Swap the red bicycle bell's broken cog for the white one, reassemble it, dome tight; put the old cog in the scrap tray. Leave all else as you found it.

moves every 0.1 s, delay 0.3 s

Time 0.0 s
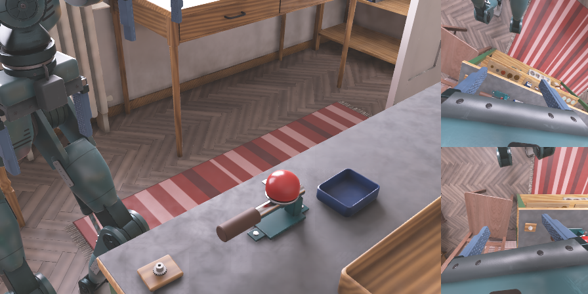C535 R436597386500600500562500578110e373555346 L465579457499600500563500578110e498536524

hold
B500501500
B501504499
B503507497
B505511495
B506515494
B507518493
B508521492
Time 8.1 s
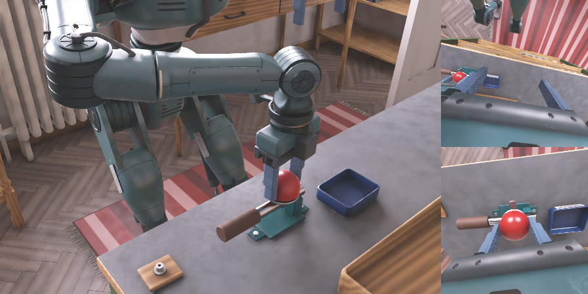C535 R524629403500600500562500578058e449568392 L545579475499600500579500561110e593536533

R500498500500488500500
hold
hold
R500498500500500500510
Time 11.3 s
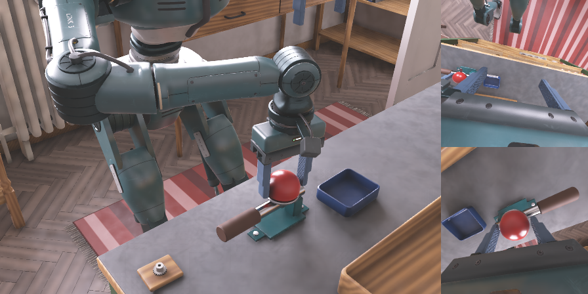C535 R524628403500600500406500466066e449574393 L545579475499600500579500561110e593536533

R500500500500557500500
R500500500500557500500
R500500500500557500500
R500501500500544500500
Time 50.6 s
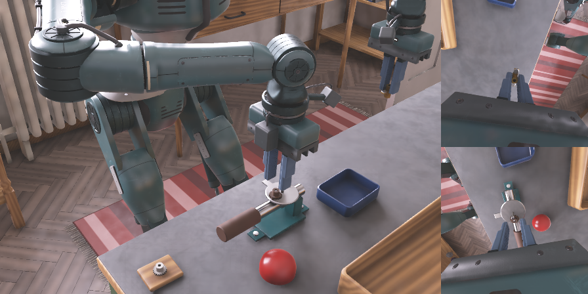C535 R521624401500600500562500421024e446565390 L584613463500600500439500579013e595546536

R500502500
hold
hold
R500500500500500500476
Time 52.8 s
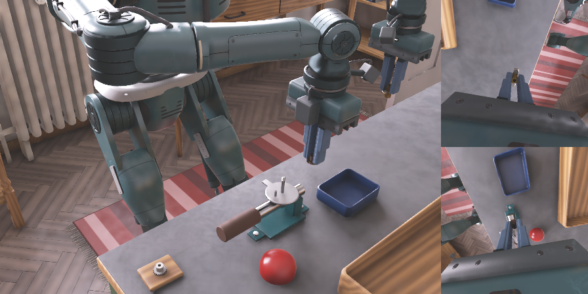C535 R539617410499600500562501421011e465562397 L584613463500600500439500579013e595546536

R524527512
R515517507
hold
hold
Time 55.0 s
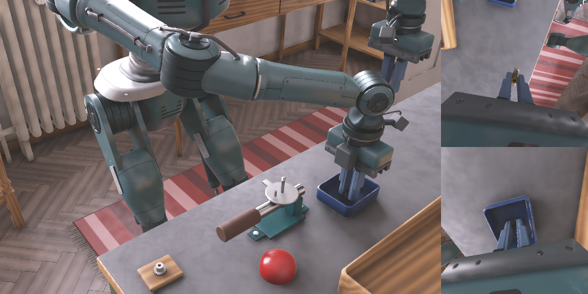C535 R559645419500600500562500421013e485577416 L584613463500600500439500579013e595546536

R500483500
R495472497
R486465492
R476463487
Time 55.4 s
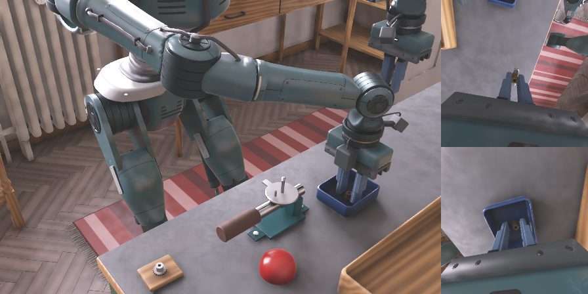C535 R559645419500600500562500421024e485577415 L584613463500600500439500579013e595546536

R469463483
R463464480
R461466480
R458473478
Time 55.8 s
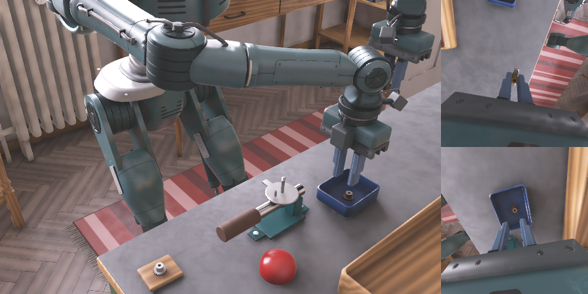C535 R553632416500600500562500421024e478570407 L584613463500600500439500579013e595546536

R454484476
R452494475
R451498474
R451502474
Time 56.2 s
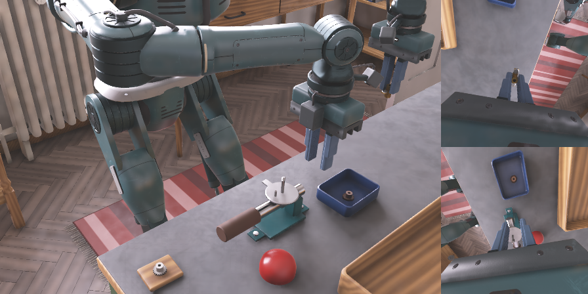C535 R537618407500600499562499421024e461562396 L584613463500600500439500579013e595546536

R452507475
R453512475
R453516475
R453519476e453504502
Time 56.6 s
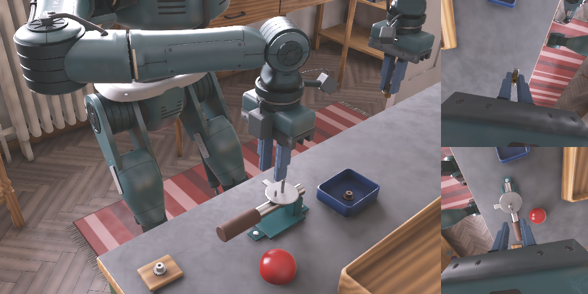C535 R515616397500600500562500421024e440562389 L584613463500600500439500579013e595546536

R454520476e456503505
R455522476e458504507
R457525477e464505508
R464523481
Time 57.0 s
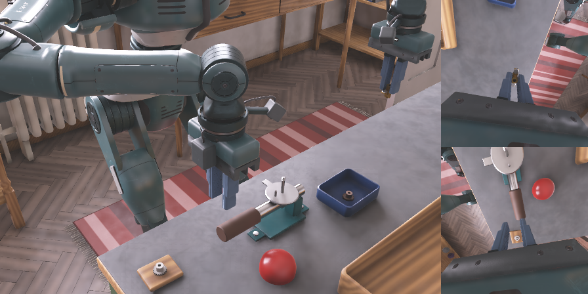C535 R495623386500600500562500421024e420564389 L584613463500600500439500579013e595546536

R473517486
R483511491
R492505496
hold
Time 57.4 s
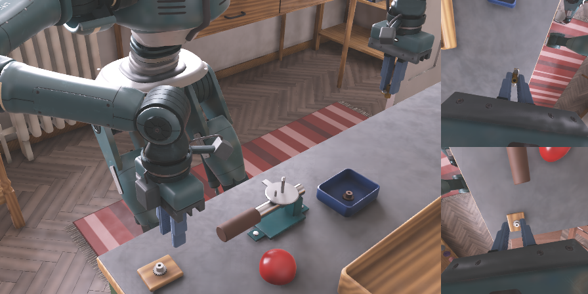C535 R477633377500600500562500421024e404566392 L584613462500600500439500579013e595546536

hold
hold
R502512497500503500500
R503523495500506500500
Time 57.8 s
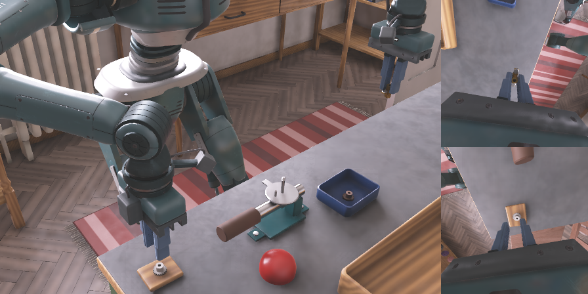C535 R472635374500600500562500421024e400567393 L584613463500600500439500579013e595546536

R502523497
R501516499500502500500
R500508500
hold
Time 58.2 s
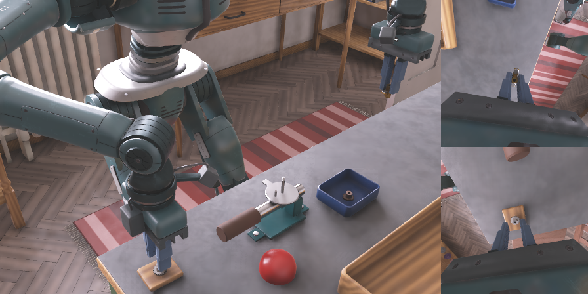C535 R473642373500600500558500418024e402569393 L584613463500600500439500579013e595546536

hold
hold
R500499500500500500476
hold
hold
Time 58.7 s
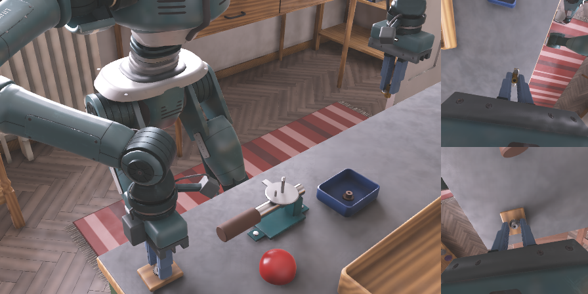C535 R473645373500600500557500418024e403570393 L584613463500600500439500579013e595546536

hold
hold
hold
R502494500
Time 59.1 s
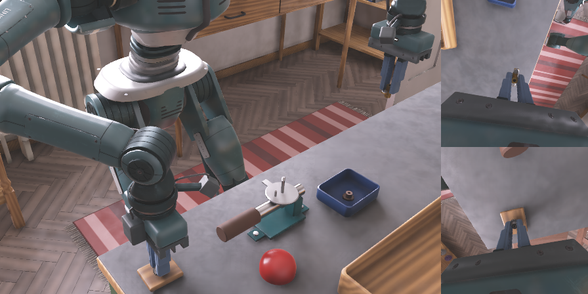C535 R473644373500600500557500418011e403570393 L584613463500600500439500579013e595546536

R504483502
R511472507
R521467512500499500500
R530467517
R535469520500499500500
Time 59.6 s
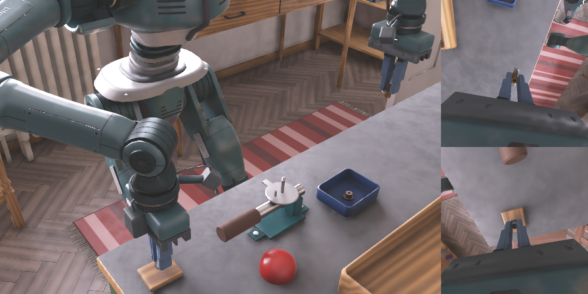C535 R475640374500600500557500418011e403569393 L584613463500600500439500579013e595546536

R538475523500498500500e532490493
R541481524
R543486525500499500500
R543488525500498500500
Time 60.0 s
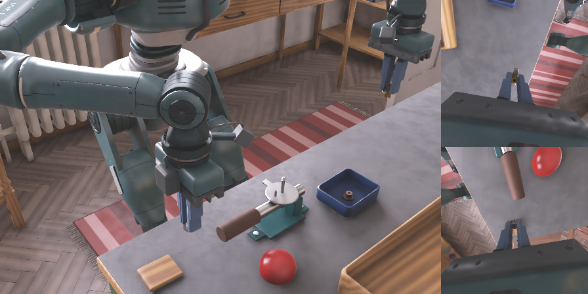C535 R488626381500600500558500419011e411566390 L584613463500600500439500579013e595546536

R542490525
R543493525500499499500
R537497522500499499500
R528500516
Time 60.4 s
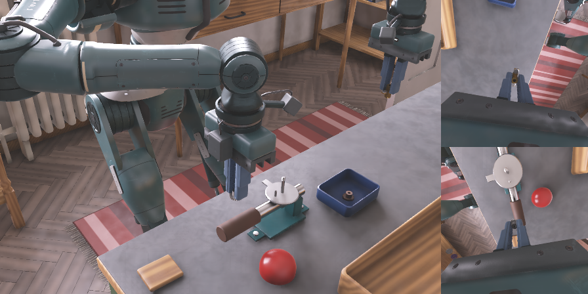C535 R506620392499600500561500420011e428563388 L584613463500600500439500579013e595546536

R516501509500499500500
R507501504
hold
hold
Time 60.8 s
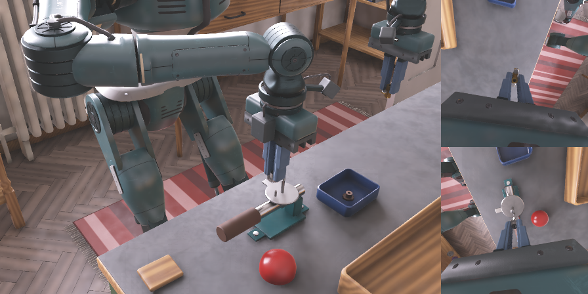C535 R520619400500600500561500421011e444563390 L584613463500600500439500579013e595546536

hold
hold
R499509500
R499517500
R499517500
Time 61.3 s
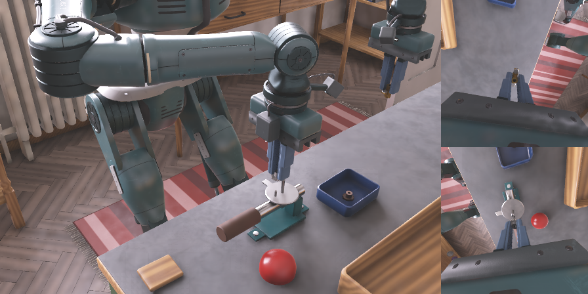C535 R521619401500600500562500421011e446563390 L584613463500600500439500579013e595546536

R500513500
R500510500
R500509500
R500509500
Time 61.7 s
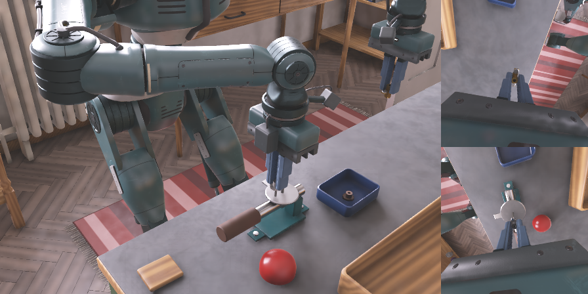C535 R521625401500600500562500421011e446566390 L584613463500600500439500579013e595546536

R500508500
R500505500
hold
hold
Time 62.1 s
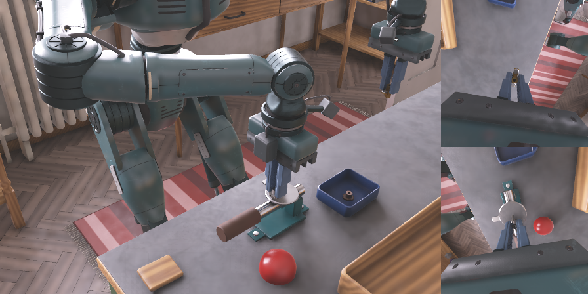C535 R521629401499600500562500421011e446568391 L584613463500600500439500579013e595546536

R500502500500500500540
R500502500500500500540
R500501500500500500540
R500499500500500499540
R500499500500500499540
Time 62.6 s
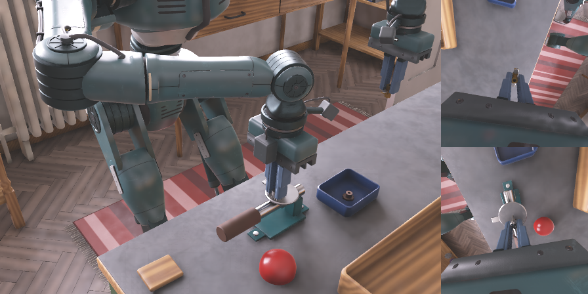C535 R521629401499600500562500421015e446568391 L584613463500600500439500579013e595546536

R500500500500500500500
hold
hold
hold
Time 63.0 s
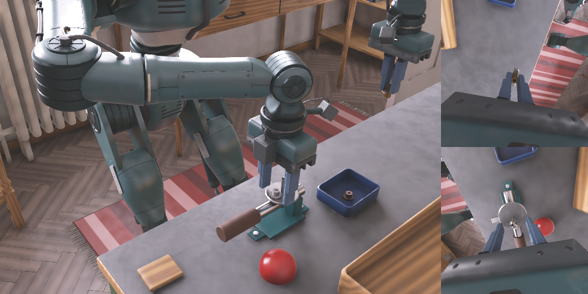C535 R521629401500600500562500421051e446568391 L584613463500600500439500579013e595546536

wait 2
R500499500
R500491500 L495500494
R500478500 L485501485
R496472493 L474501474
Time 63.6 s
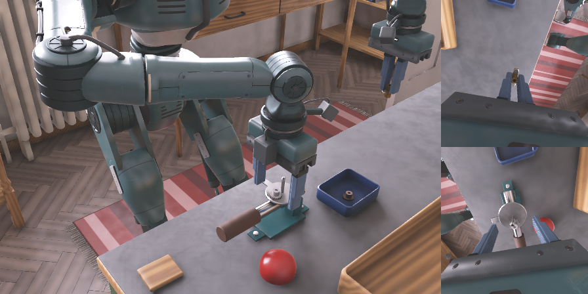C535 R521629401500600500562500421073e446568391 L584613463500600500439500579013e595546536

R488475480 L465502465
R480484468 L461502460
R475495460 L460502460e487494450
R473503457e475496496 L460502460
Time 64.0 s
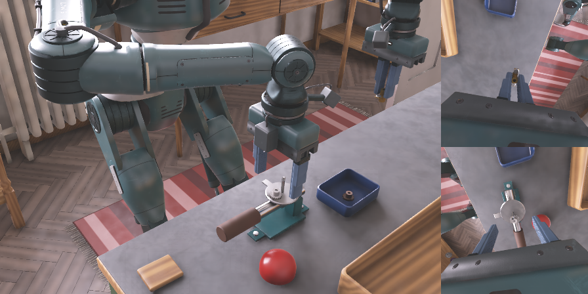C535 R520622400500600500562500422073e445565390 L578613457500600500439500579013e594545529

R472509456 L460502459
R472512456 L460502460
R473513457 L461502461
R473514457 L460503461
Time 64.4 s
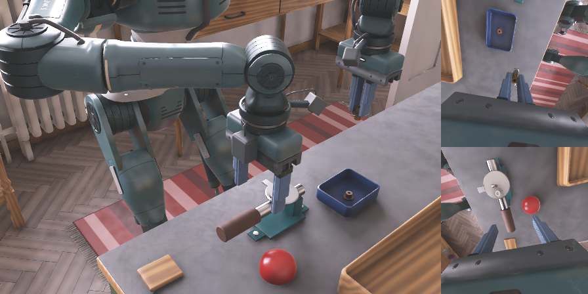C535 R510619384500600500562500421073e435562388 L561614440500600500439500579013e589544508

R473514457 L460502460e467501457
R477512463 L461502461
R482509473 L461502461
R490505483 L465503465
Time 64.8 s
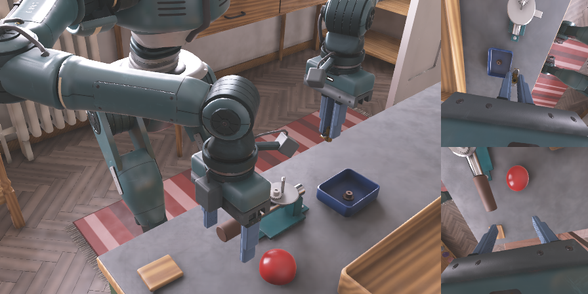C535 R498624365500600500562500421073e426564388 L543615423500600500439500579013e578546488

R496502493 L474502474
L485500484
L494500493
L499500499
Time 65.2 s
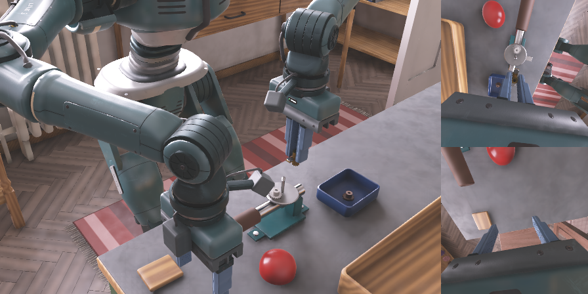C535 R490628353500600500562500421073e424565388 L526617407500600500439500579013e561548472

hold
hold
hold
L501504500
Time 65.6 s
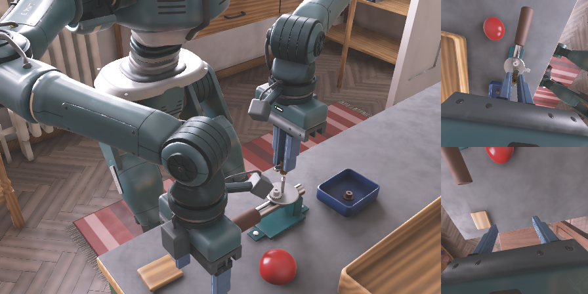C535 R490628352500600500562500421073e424565388 L522617402500600500439500579013e556549469

L501509499
L501513499
L501513500
L500515500
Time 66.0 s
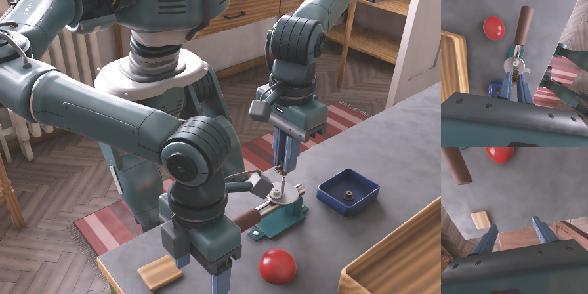C535 R490628353500600500562500421073e424565388 L523618402500600500439500579013e556549469

L500516500
L500514500
L500510500
L500505500
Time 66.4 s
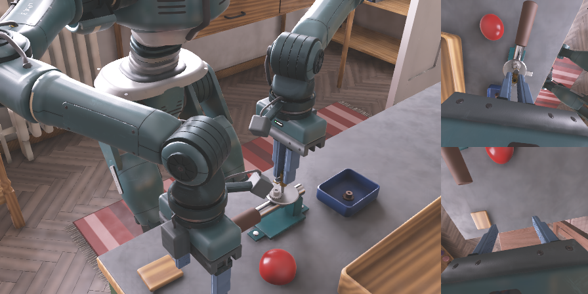C535 R490628353500600500562500421073e424565388 L523624402500600500439500579013e556553468

hold
hold
L500501500500500500517
hold
hold
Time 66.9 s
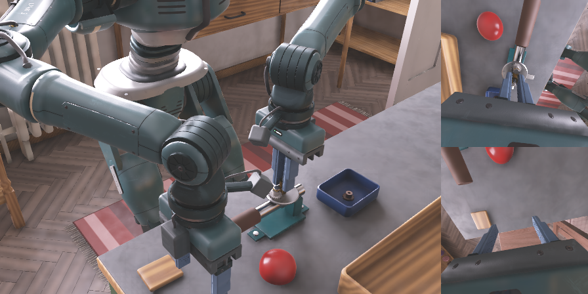C535 R490628353500600500562500421073e424565388 L523627402500600500439500579013e556555468

hold
L500500500
hold
L500494500
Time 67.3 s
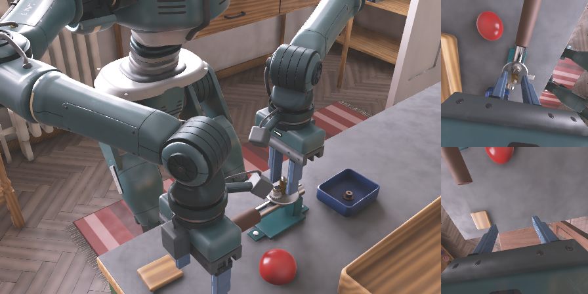C535 R490628353500600500562500421073e424565388 L523628402500600500439500579030e556555468

L500483500
R506501505 L506476506
R517504513 L517477517
R529507523 L528483528
R539510530 L535491535
